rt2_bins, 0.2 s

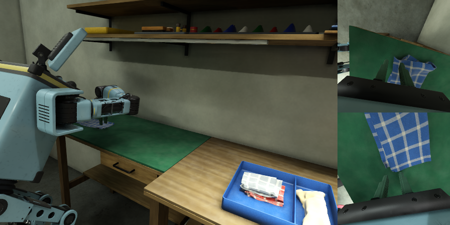R 494 -23 49, 2 2 -100, 100 0 2, 29. L 463 241 50, 3 -3 -100, 100 0 3, 29. Base. Camera -477 -1053 513, 84 47 -27, 50 -86 5

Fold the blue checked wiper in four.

0 129 129 119 128 127 129 188 130 130 119 128 130 131 187 128 128 128
